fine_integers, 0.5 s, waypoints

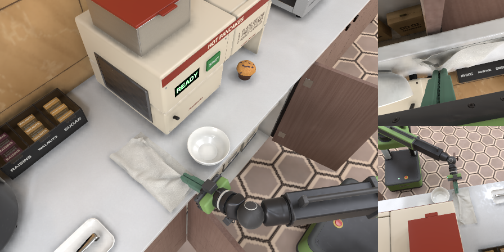R 765 563 37, 91 0 -41, 0 100 0, 2. Camera 503 858 953, 36 -42 -84, -75 -66 1
76501,56289,3698,-48,19983,16,158

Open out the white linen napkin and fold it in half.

76348,55564,2052,830,20696,-743,0
